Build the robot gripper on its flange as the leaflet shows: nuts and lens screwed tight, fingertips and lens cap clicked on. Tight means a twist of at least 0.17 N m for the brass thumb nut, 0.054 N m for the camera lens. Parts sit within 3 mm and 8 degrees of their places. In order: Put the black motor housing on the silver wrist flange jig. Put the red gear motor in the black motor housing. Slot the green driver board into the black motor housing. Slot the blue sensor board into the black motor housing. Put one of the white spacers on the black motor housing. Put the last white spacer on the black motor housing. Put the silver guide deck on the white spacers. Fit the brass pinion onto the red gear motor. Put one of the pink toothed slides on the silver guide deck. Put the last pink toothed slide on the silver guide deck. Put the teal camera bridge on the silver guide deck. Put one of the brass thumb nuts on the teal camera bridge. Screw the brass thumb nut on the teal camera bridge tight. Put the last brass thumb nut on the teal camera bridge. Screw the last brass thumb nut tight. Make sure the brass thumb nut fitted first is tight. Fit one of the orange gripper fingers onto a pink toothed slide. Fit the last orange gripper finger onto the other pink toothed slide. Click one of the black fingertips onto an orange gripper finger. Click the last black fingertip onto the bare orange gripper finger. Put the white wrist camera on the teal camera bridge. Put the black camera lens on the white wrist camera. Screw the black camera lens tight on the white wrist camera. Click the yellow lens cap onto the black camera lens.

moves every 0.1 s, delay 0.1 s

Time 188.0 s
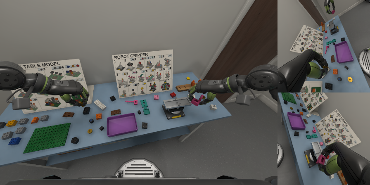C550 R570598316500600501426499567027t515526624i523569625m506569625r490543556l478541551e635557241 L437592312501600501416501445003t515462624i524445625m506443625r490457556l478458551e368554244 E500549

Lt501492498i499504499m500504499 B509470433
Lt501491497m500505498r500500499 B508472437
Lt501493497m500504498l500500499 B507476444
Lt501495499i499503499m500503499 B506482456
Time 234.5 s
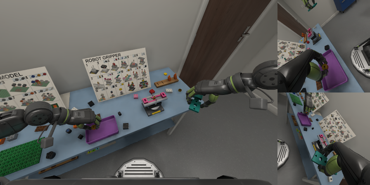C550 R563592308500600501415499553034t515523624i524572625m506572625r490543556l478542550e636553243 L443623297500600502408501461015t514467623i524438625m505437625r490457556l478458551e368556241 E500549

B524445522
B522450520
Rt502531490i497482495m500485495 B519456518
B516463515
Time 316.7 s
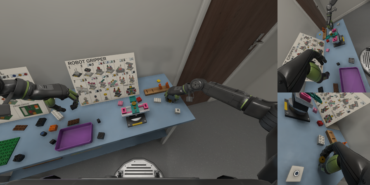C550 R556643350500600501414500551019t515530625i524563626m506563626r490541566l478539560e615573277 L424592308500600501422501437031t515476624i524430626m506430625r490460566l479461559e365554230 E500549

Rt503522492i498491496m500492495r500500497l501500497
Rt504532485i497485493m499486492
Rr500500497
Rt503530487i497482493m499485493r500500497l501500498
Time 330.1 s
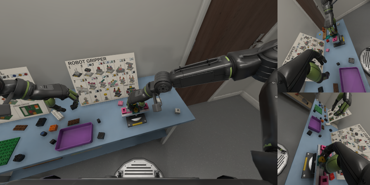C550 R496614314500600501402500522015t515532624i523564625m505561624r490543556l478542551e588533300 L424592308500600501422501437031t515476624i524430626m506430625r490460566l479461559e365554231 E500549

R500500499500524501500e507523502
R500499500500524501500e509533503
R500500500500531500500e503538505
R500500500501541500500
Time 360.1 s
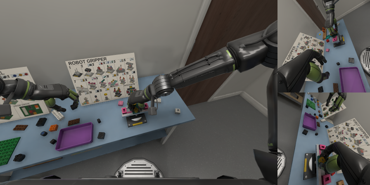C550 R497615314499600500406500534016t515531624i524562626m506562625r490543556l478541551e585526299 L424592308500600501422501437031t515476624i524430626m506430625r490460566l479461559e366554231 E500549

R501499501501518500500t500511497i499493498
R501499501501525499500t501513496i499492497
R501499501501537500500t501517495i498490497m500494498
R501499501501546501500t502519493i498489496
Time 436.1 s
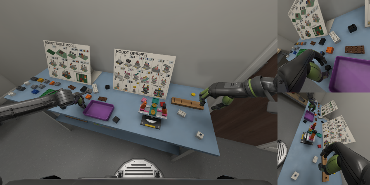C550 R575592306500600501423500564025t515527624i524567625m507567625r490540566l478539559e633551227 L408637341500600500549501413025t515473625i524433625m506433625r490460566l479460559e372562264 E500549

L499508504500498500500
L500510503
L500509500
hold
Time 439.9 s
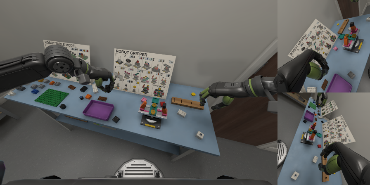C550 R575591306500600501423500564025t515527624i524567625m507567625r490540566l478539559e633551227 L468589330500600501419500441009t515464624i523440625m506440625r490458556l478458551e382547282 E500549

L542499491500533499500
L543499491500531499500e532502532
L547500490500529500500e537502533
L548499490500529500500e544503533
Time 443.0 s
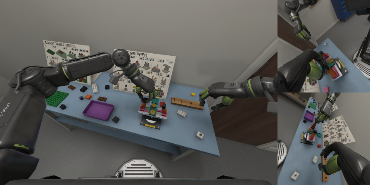C550 R575592305500600501423500564025t515527624i524567625m507567625r490540566l478539559e633551227 L509598321504600497406504533009t515465624i523440625m506440625r490457556l478458551e415557306 E500549

hold
L499501499
L500503499
L500504499
L499503499
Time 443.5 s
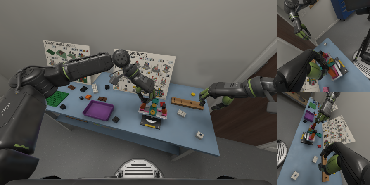C550 R575592305500600501423500564025t515527624i524567625m507567625r490540566l478539559e633551227 L509599321503600497406504533009t515465624i523440625m506440625r490457556l478458551e415558306 E500549

hold
hold
hold
L499502499
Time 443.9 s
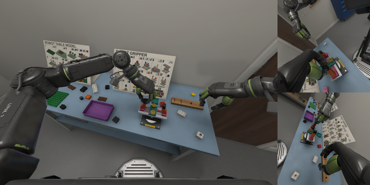C550 R575592306500600501423500564025t515527624i524567625m507567625r490540566l478539559e633551227 L509600321503600497406504533009t515465624i523440625m506440625r490457556l478458551e415558306 E500549

L499504499
L499505499
L499505499
L498505499
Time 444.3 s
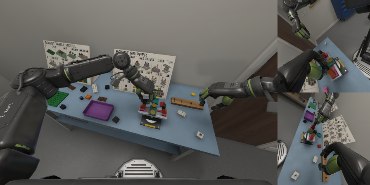C550 R575592306500600501423500564025t515527624i524567625m507567625r490540566l478539559e633551227 L509601321504600497406505533009t515464624i523440625m506440624r490457556l478458551e415559306 E500549

L498506499
L498507499
L498508499
hold
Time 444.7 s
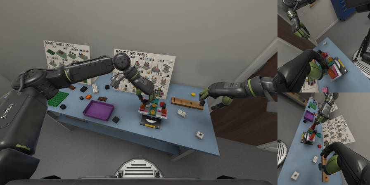C550 R575592306500600501423500564025t515527624i524567625m507567625r490540566l478539559e633551227 L509602321504600497406505533009t515464624i523440625m506440624r490457556l478458551e415560306 E500549

hold
L498502499
L498500499
L499498499
L499496499t502477491i498514494m499511496
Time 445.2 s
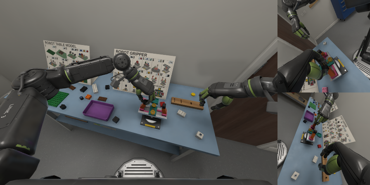C550 R575592306500600500423500564025t515527624i524567625m507567625r490540566l478539559e633551227 L509602321503600497406504533009t515465624i523440625m506440624r490457556l478458551e415560306 E500549

hold
L499496498e499495500
hold
hold
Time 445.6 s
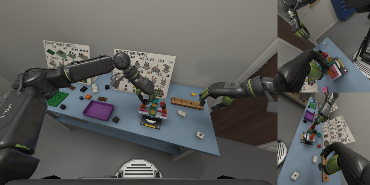C550 R575592305500600501423500564025t515527624i524567625m507567625r490540566l478539559e633551227 L509601320503600497406504533009t514465624i523441625m505441625r490457556l478458551e415558306 E500549

hold
L499500499500498500500
L500500499500496500500
L500501498500497500500
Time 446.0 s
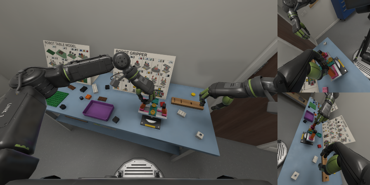C550 R575592305500600501423500564025t515527624i524567625m507567625r490540566l478539559e633551227 L509601320503600497405504531009t514465624i523441625m505441625r490457556l478458551e415558306 E500549

L499502498
L499502499500499500500
L499500499
hold
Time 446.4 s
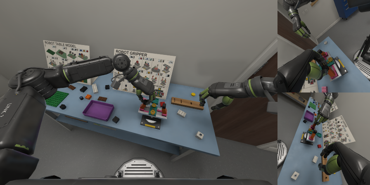C550 R575592305500600501423500564025t515527624i524567625m507567625r490540566l478539559e633551227 L509602320504600497404504529009t514465624i523441625m505441625r490457556l478458551e414558306 E500549

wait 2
Lt502482494i499510497m500508497
Lt501494498i500503499m500503499
Lt500501500i500499500m500499500
Lt500503500i499497500m500497500
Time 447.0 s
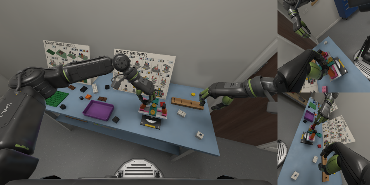C550 R575592306500600501423500564025t515527624i524567625m507567625r490540566l478539559e633551227 L509602320503600497404504529011t514466624i523440625m505440625r490457556l478458551e414558306 E500549

Lt500504500i499496500m500496500
Lt500503500i500497500
Lt500503500i500499500r500501502l500501501
Li501500500r500502503l500501503
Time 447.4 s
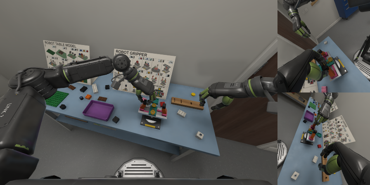C550 R575592305500600500423500564025t515527624i524567625m507567625r490540566l478539559e633551227 L509602320503600497404504529019t514470624i523436625m505436625r490457556l478458551e414559306 E500549

Lt501501500i501500500m501499500r500504505l501502506
Li501499500r500501506l500500504
Ll500500502
Lr500499503l500500502
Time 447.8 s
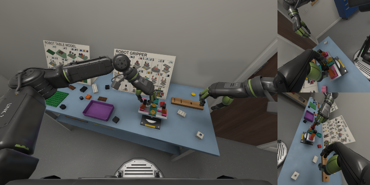C550 R575592305500600501423500564025t515527624i524567625m507567625r490540566l478539559e633551227 L509602320503600497404504529020t515471624i524436625m506435625r490460562l478460556e414559306 E500549

Lr500500502
R499500498t500494500i500506500m500506500 L499497499r500500502
R501508495t500492500i500508500m500508500 L499486499l500500502
R503519491 L496475498r500500501
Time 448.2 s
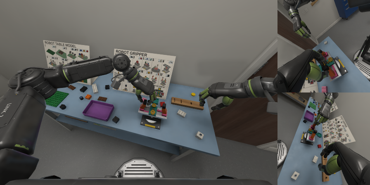C550 R575593305500600500423500564034t515523624i524571625m507572625r490540566l478539559e633551226 L509600320503600497404504529021t515471624i524436625m506435625r490459565l478460558e414558306 E500549

R505530486 L482474496500495500500
R507537482e498499480 L466480493500488500500l501501501e464486484
R507540481 L453489491501484500500e452490473
R507541481501499500500 L445497489501483501500e449494465
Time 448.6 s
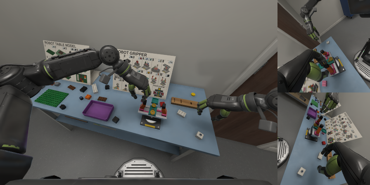C550 R578609298500600501423499564041t515519624i524575625m507575625r490540566l478539559e631550218 L496592318504600498401504514021t515471624i524435625m506435625r490459566l479461559e400553299 E500549

R507542481 L444500489500482501500e450497459
R508542481500499499500 L445500490500482501500e454500455
R507541484 L445499490500482501500e459499451
R505537488 L446499490500482501500e464498448
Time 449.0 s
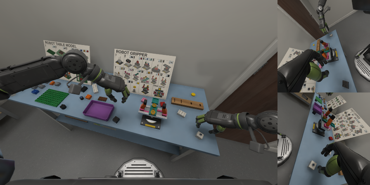C550 R582625292500600501423500563041t515519624i524575625m507575625r490540566l478539559e631549215 L475592315503600500401503490021t515471624i524435625m506435625r490459566l479461560e385552285 E500549

R503527493 L446499490500482501500
R501518497 L444499490500482501500
R500510499 L444500490499481501500
R499505499 L446500490499482501500
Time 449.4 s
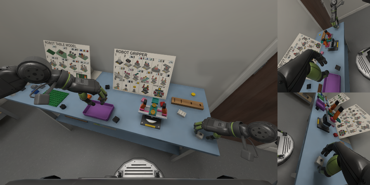C550 R583637289500600501423500563041t515519624i524575625m507575625r490540566l478539559e632549218 L448591312502600501409502460021t515471624i524435625m506435625r490459566l479461560e368552254 E500549

L448500491500483501500
R500500500 L453499492500484501500
L464499494500488501500
L477500496499493501500
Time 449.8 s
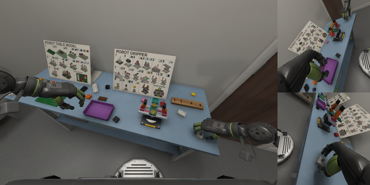C550 R583637289500600501423500563041t515519624i524575625m507575625r490540566l478539559e632550219 L428591309501600501420502440021t515471624i524435625m506435625r490459566l479461560e365552234 E500549

L488500499499496501500
hold
hold
hold
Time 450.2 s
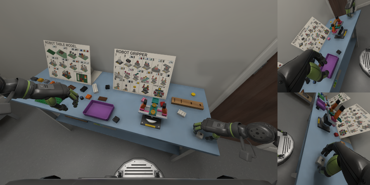C550 R583637289500600501423500563041t515519624i524575625m507575625r490540566l478539559e632550219 L425592308501600500422501437021t515471624i524435625m506435625r490459566l479461560e365552231 E500549

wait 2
R501499501 L501500500
R501500501 L501500501
L501500501
hold
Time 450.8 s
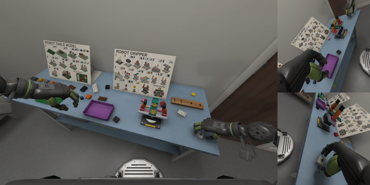C550 R583637290500600501423500564041t515519624i524575625m507575625r490540566l478539559e632550219 L425592308501600500422501437021t515471624i524435625m506435625r490459566l479461560e365552232 E500549

hold
R500507502500502500500
R500514503500504500500
R499511502
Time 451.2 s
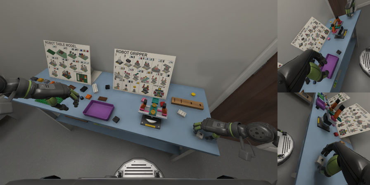C550 R583639290500600501424500564041t515519624i524575625m507575625r490540566l478539559e632550220 L426592308501600500422501437021t515471624i524435625m506435625r490459566l479461560e365552232 E500549

hold
hold
hold
Rt500512500i500488500m500488500
hold
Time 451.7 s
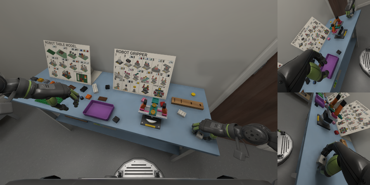C550 R583642290500600501425500566040t515519624i524574625m507575625r490540566l478539559e633551222 L426592308501600500422501437021t515471624i524435625m506435625r490459566l479461560e365552232 E500549

Rt500511500i500489500m500489500
Rt501505499i499499499m499499499
Rt502516495i498495497m499495496r500500497l501500498
Rt503525491i498490496m499491494
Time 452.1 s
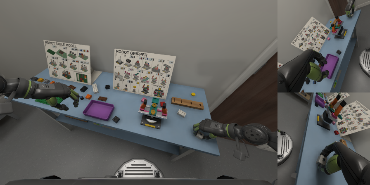C550 R583641290500600501425500566027t515525625i524567626m506567626r490540566l478539559e633551222 L426592308501600500422501437021t515471624i524435625m506435625r490459566l479461560e365552232 E500549

Rm500490495r500500497l501500497
Rt502524492i498486496m500487496r500500497l501500497
Rr500500497
Rr500500497l500500498
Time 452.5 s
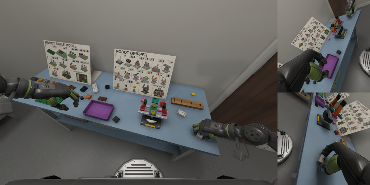C550 R583642290500600501425500566024t516528624i524568625m506567625r490540562l479539556e633551222 L426592308501600500422501437021t515471624i524435625m506435625r490459566l479461560e365552232 E500549

Rr500500497l500500498
R500493500
R500481501t501524492m499488495r500501497l500501498
R495469504
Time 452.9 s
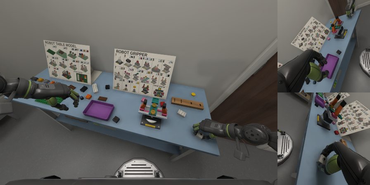C550 R583639290500600501425500566024t515528624i523567625m507567625r490540559l479539553e632550220 L426592308501600500422501437021t515471624i524435625m506435625r490459566l479461560e365552232 E500549

R488461508500498500500
R483458512500496500500r499501499l500501499
R479457515500495500500
R475458518500495500500
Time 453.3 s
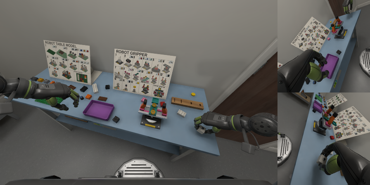C550 R578623295500600501422500563024t515528624i523567625m506567625r490541557l478541552e632550220 L426592308501600500422501437021t515471624i524435625m506435625r490459566l479461560e365552232 E500549

R472462521500495500500r500502499l500501499
R467468524500494501500
R463476526500492501500
R461485528500491500500
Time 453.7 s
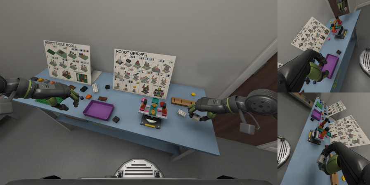C550 R565608304500600501417499556024t515528624i523567625m506567625r490543556l478542551e633554237 L426592308501600500422501437021t515471624i524435625m506435625r490459566l479461560e365552232 E500549

R459492529500491500500e489506561
R458497529500491500500e483504560
R458498530501491500500e479505557
R459499529501491500500e475509552 L500499499
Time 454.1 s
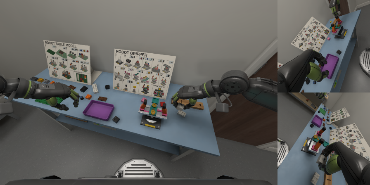C550 R547605317500600500410500543024t515528624i523567625m506567625r490543556l478542551e626557263 L426592308500600500422501437021t515471624i524435625m506435625r490459566l479461560e365553232 E500549

R459498528500492500500e472505549
R460501527500493501500
R463506525501493501500
R473509518501494500500
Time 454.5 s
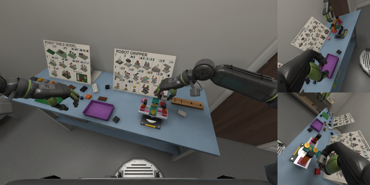C550 R530605329500600500405500532024t515528624i523567625m506567625r490543556l478542551e614559282 L426591308501600500422501437021t515471624i524435625m506435625r490459566l479461560e365552232 E500549

R487514508
R498513502
R502508500501500501500
R502504499
